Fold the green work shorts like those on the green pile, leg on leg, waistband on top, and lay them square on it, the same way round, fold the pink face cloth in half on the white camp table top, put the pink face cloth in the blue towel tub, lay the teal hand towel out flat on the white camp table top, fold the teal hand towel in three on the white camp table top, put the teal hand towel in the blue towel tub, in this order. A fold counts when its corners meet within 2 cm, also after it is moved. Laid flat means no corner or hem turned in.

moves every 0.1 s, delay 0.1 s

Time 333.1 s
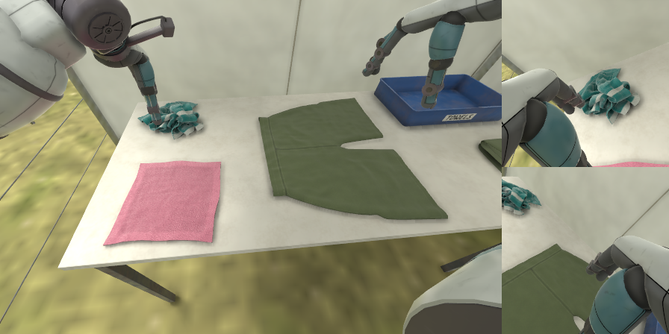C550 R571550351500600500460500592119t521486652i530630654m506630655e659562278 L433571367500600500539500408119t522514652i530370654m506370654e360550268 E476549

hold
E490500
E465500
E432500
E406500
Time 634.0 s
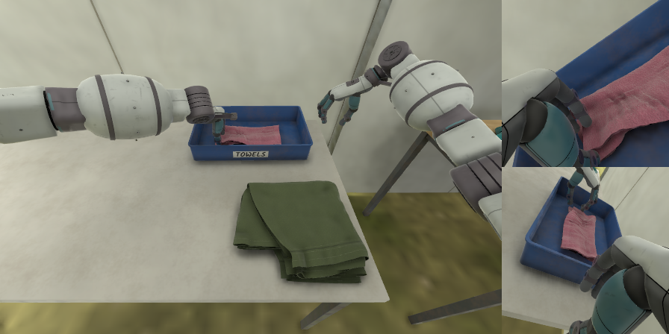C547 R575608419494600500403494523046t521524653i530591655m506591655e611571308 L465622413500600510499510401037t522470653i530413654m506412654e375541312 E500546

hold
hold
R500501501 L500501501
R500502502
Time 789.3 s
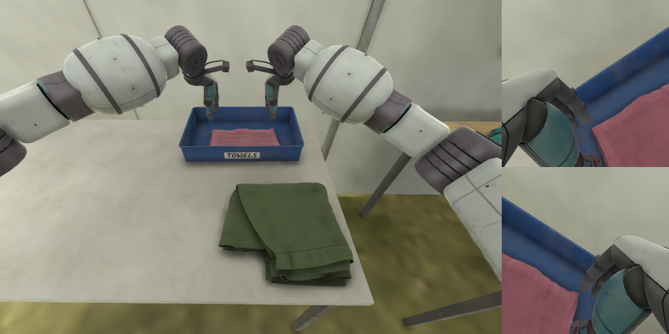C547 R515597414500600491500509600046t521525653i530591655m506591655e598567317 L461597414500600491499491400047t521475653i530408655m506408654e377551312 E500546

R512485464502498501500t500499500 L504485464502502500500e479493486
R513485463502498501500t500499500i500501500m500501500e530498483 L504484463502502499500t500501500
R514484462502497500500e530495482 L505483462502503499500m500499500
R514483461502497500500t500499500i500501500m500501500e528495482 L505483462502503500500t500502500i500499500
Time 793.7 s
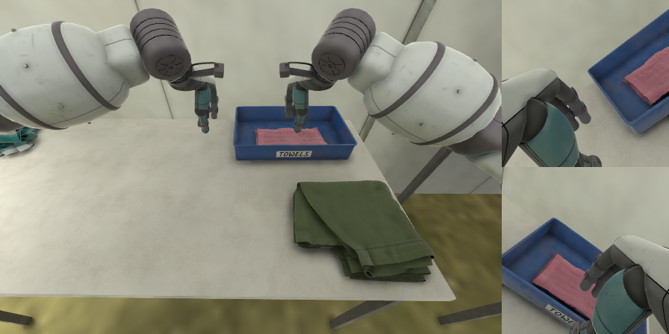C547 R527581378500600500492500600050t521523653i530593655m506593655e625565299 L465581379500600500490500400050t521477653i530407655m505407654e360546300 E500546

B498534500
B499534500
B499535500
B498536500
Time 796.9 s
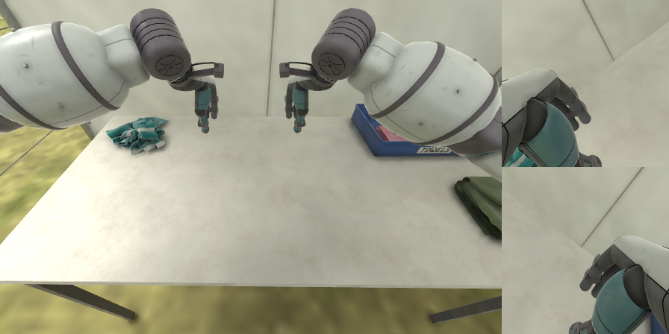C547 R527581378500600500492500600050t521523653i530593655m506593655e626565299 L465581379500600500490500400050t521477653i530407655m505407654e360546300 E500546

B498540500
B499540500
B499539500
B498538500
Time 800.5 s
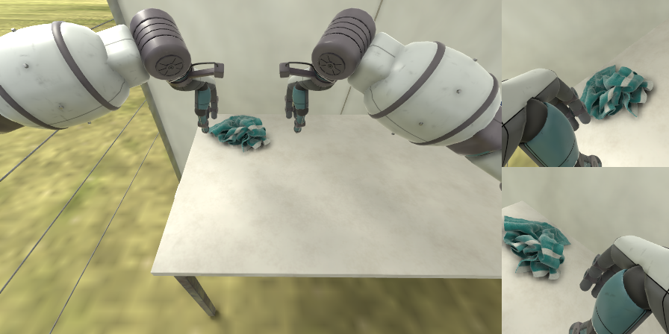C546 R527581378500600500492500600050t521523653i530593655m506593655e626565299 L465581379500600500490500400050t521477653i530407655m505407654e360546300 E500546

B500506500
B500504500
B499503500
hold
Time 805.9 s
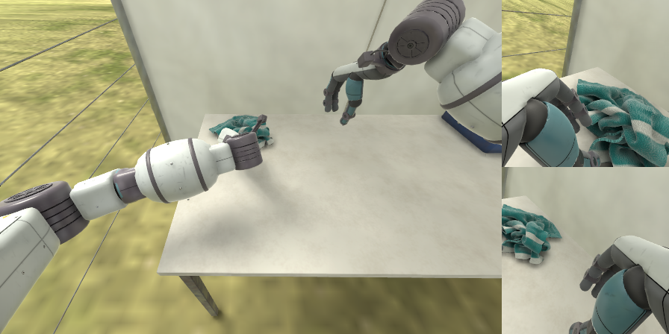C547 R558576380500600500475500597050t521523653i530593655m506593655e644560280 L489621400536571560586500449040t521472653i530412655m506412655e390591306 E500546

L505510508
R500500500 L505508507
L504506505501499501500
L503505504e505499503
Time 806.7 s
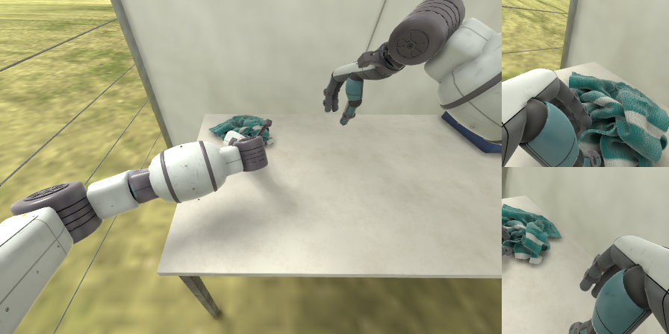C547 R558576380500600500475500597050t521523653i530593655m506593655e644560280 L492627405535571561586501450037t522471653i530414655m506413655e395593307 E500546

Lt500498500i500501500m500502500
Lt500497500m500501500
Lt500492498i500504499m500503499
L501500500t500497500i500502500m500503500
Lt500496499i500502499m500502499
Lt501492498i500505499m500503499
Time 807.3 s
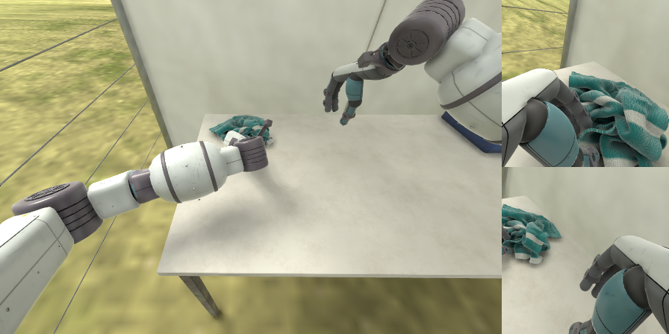C547 R558576380500600500475500597050t521523653i530593655m506593655e644560280 L493627405535571561586501450028t522465653i530417654m506417654e395593307 E500546

Lt500500501i500501500m500502500
Lt499501501i500501501m500502501
L500500499t499503501i500498501m500499501
Lt500493498i500504499m500502499
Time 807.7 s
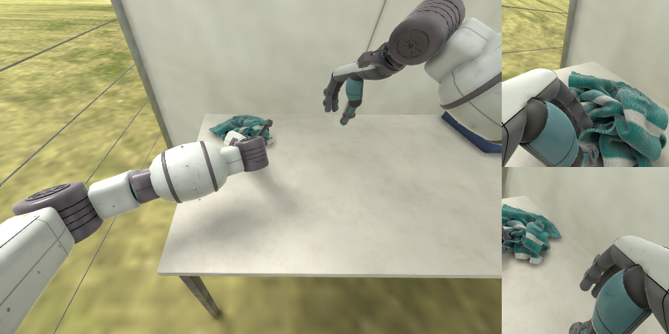C547 R558576380500600500475500597050t521523653i530593655m506593655e644560280 L493627405535571561586501450024t522463653i530419654m506419654e395593307 E500546

Lt500501500i500501500m500501500
Lt500497500i500501500
Lt500503501i500498501
Lt500500501i500502500m500502500
L501500500t500495499i500504499
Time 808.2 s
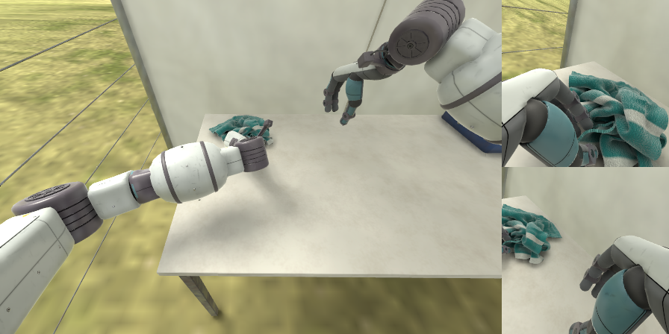C547 R558576380500600500475500597050t521523653i530593655m506593655e644560280 L493627405535571561586501450022t522462653i530419654m506420654e395594307 E500546

Lt500499500i500501500m500501500
Lt500498500i500502500m500503500
Lt500498500i500500501m500501500
Lt501490498i500505499m500503499
Lt500501500i500501500m500501500
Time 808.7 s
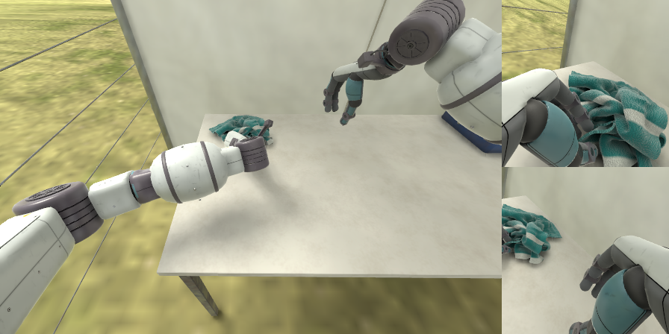C547 R558576380500600500475500597050t521523653i530593655m506593655e644560280 L493627405535571561586501450016t522459653i530422654m506423654e396594307 E500546

Lt500499500i500502500m500501500
Lt500496499i500504499m500502500
Lt500500501i500501501
Lt499500500i500501500m500501500
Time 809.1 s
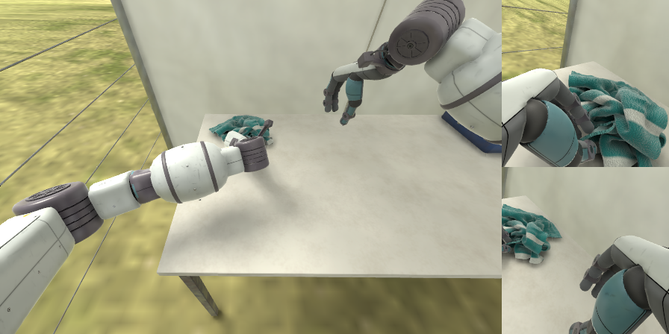C547 R558576380500600500475500597050t521523653i530593655m506593655e644560280 L493627405535571561586501450008t522454652i530426654m506425654e396594307 E500546

Lt500496498i500504499m500502499
Lt501487496i500509497m500505499
Lt502480493i499513495m500507497
Lt502483494i499511496m500506498
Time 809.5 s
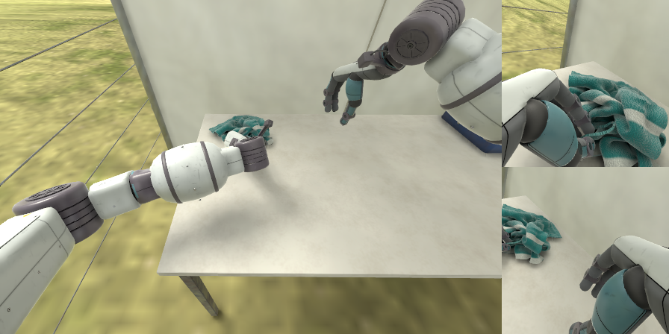C547 R558576380500600500475500597050t521523653i530593655m506593655e644560280 L493627405535571561586501450000t522449651i530430653m506430653e396594307 E500546

Lt502484494i499512496
Lm500503499
Li500513495
Lt502483493m500503499
Li500514495
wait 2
L499492495m501503499
L499484491500501499500
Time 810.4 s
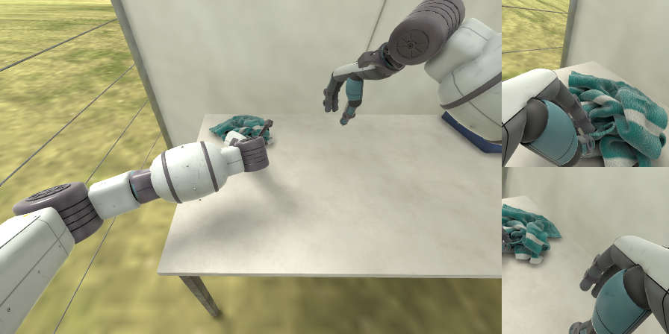C547 R558576380500600500475500597050t521523653i530593655m506593655e644560280 L493627405535571561586501450000t522449651i530430654m506432652e396594307 E500546

L499478489e492492501
L498477489t502482493m500503499e493490502
L498474490499502500500e493488502
L500472492499504501500e492487502
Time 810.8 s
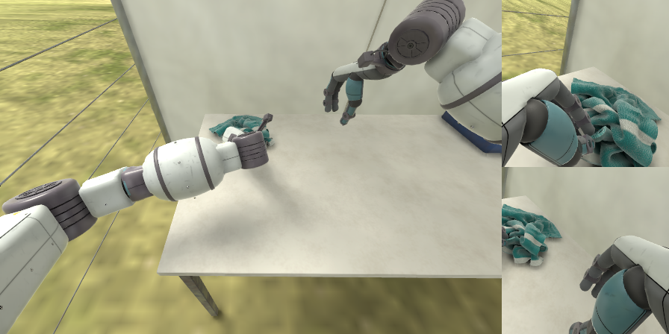C547 R558576380500600500475500597050t521523653i530593655m506593655e644560280 L492619400536571561586500449000t522449651i530430654m507433652e393591308 E500546

L501470495498507502500e490483504
L501470496497510502500e486481503
L501468496497513502500e484478502
L503466497497514503500e485477502
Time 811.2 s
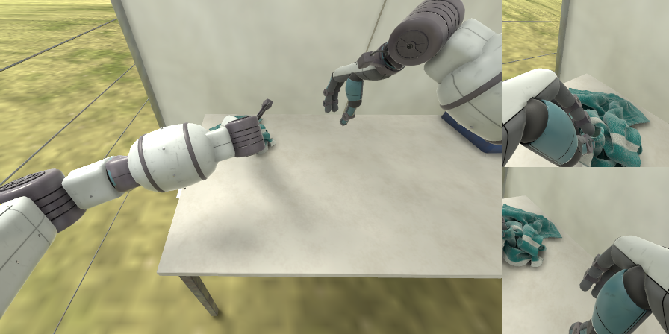C547 R558576380500600500475500597050t521523653i530593655m506593655e644560280 L493605397541573554579501439000t522449651i530429654m506433652e386582309 E500546

L503465498497514503500m500503499e487476503
L505465498497514502500i499514495e489476503
L505464498497514502500e490476503
L505462500497514503500e492474504
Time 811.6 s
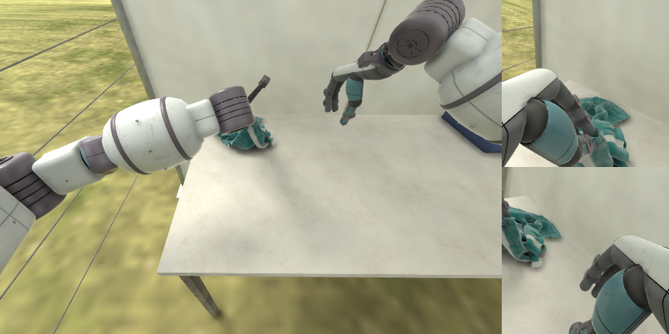C547 R558576380500600500475500597050t521523653i530593655m506593655e644560280 L495590396548577542565501424000t522449651i529430654m506433652e382572310 E500546

L506462500498514503500t502481493i500515495m500503499e495474505
L506460501499514503500e495475504
L505460501501511504500e497476505
L505460501504509504500t502480492i500515494m500504498e499478505
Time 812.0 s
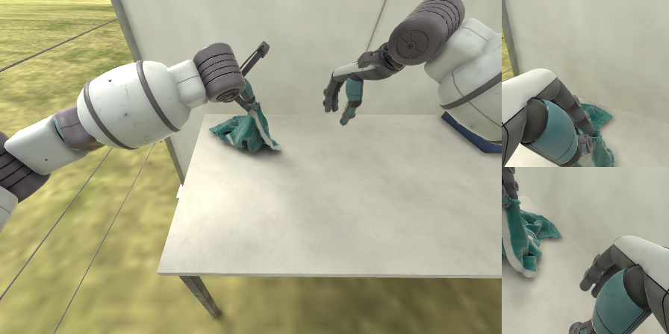C547 R558577380500600500475500597050t521523653i530593655m506593655e644560280 L497576395551580531551502414000t522449652i529430654m506434652e380564312 E500546

L506460501506508503500i500516494e499480504
L506459502506508503500e500479504
L505460502506508504500e501480504
L505461503505507504500e501480504
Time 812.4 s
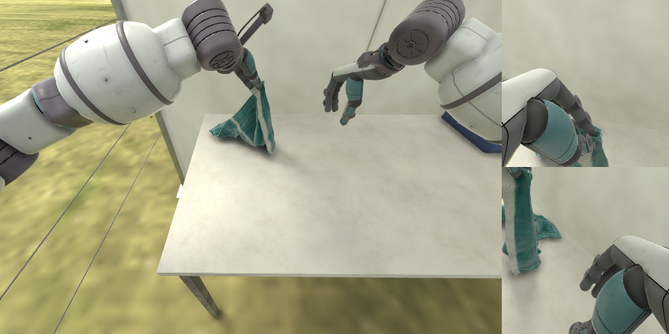C547 R558576380500600500475500597050t521523653i530593655m506593655e644560280 L500557396550581531538512408000t522448652i531431654m506434652e380552315 E500546

L505463504505507503500e503481504
L506464504505507503500e503482504
L505466504505506503500e502482503
L505467504505506502500
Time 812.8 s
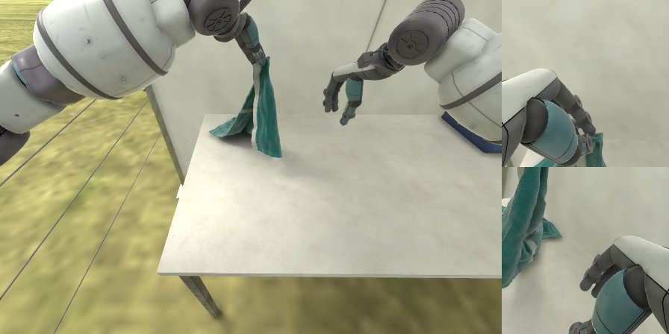C547 R558576380500600500475500597050t521523653i530593655m506593655e644560280 L502541397548582532527520406000t522448652i531431654m506434652e382543316 E500546

L505468504504506502500
L504471504504505502500
L503475504504504502500
L503479504503503502500e503487502
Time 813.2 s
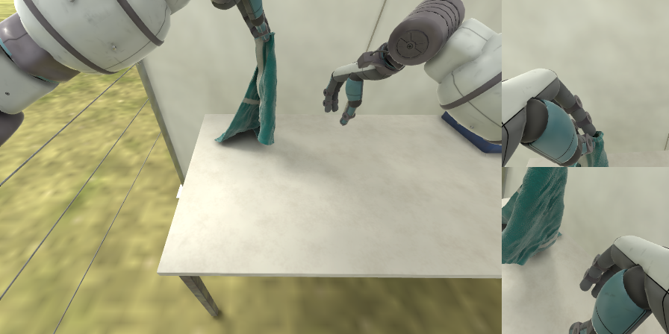C547 R558576380500600500475500597050t521523653i530593655m506593655e644560280 L504530399548581532520526405000t522448652i531431654m506434652e383539317 E500546

L502487502502502501500
hold
hold
hold
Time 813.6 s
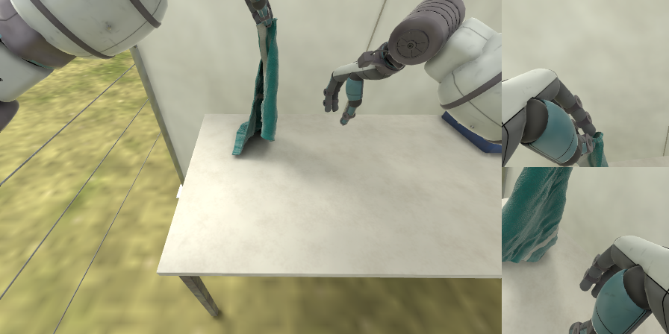C547 R558576380500600500475500597050t521523653i530593655m506593655e644560280 L505524400547581533516529406000t522448652i531431654m506434652e384535318 E500546

hold
hold
hold
hold
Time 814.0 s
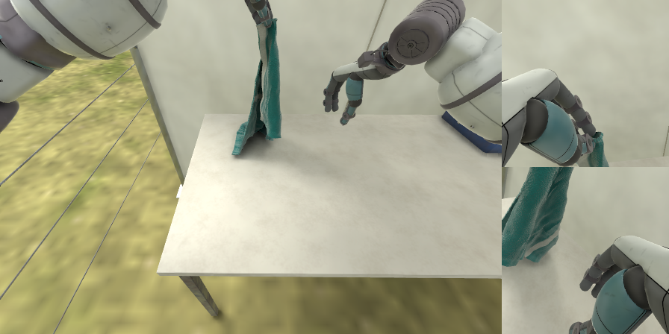C547 R558576380500600500475500597050t521523653i530593655m506593655e644560280 L505524400548581534516529406000t522448652i531431654m506434652e384536318 E500546

hold
hold
hold
hold
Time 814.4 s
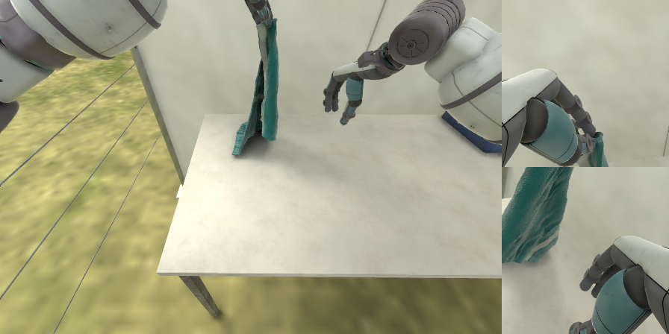C547 R558576380500600500475500597050t521523653i530593655m506593655e644560280 L505524400548581534516529406000t522448652i531431654m506434652e384536318 E500546

hold
hold
hold
hold
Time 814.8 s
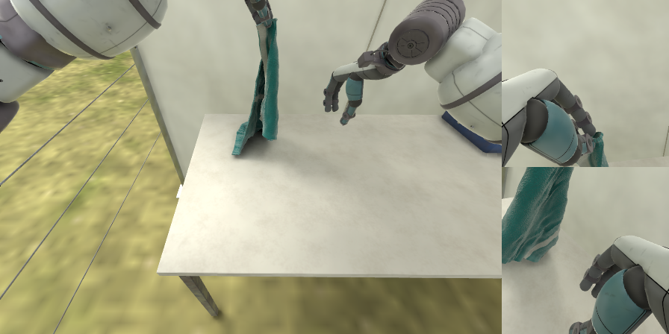C547 R558576380500600500475500597050t521523653i530593655m506593655e644560280 L505524400548581534516529406000t522448652i531431654m506434652e384536318 E500546

L500499500
hold
hold
hold
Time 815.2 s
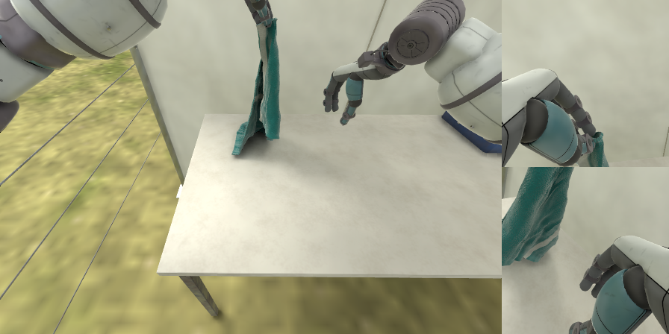C547 R558576380500600500475500597050t521523653i530593655m506593655e644560280 L505524400548581534516529406000t522448652i531431654m506434652e384536318 E500546

hold
hold
hold
L500500500
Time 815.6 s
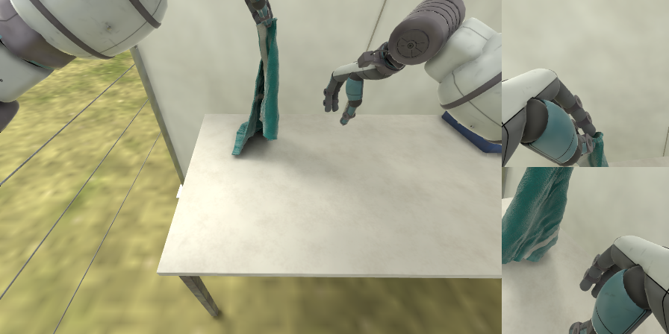C547 R558576380500600500475500597050t521523653i530593655m506593655e644560280 L505524400548581534516529406000t522448652i531431654m506434652e384536318 E500546

hold
hold
hold
hold
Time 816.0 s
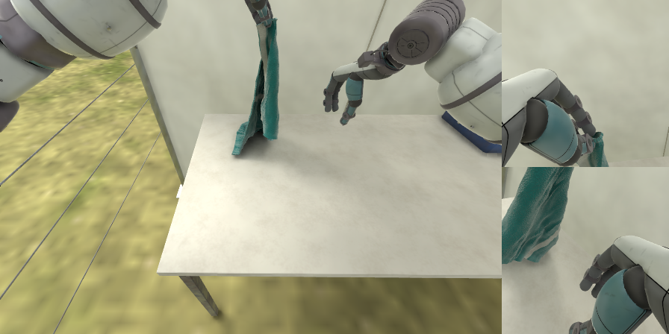C547 R558576380500600500475500597050t521523653i530593655m506593655e644560280 L505524400548581534516529406000t522448652i531431654m506434652e384536318 E500546

hold
hold
hold
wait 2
R499501499501502502500 L501497500502502503500
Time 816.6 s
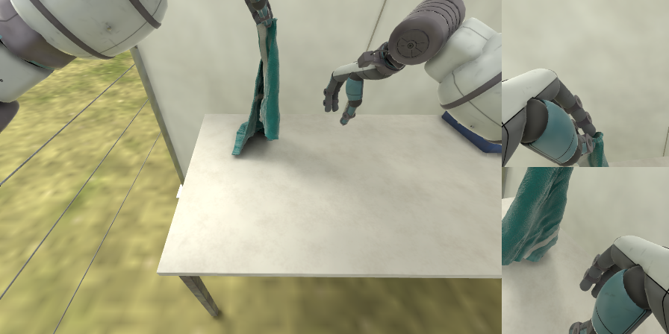C547 R558576380500600500475500597050t521523653i530593655m506593655e644560280 L505524400548581534516529406000t522448652i531431654m506434652e384536318 E500546

R498501498502504504500 L501494500503503506500
R497501497503506506500 L502492500505503507500
R497501497504507506500 L503492500505504508500
R497503496504507506500 L503491501506505508500
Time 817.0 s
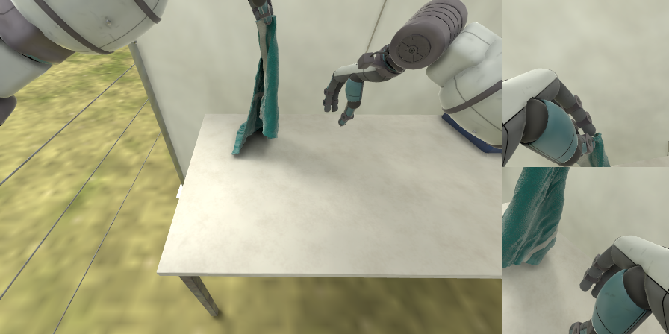C547 R557576379495600503480496598050t521523653i530593655m506593655e645561278 L505522400543583536511534407000t522448652i531431654m506434652e385533318 E500546

R496502496504507507500 L502490501506505509500
R496503495505508507500 L502490501507505510500
R496502496505509507500 L503489500507505510500e500486499
R496503495505509508500 L504489500508505510500
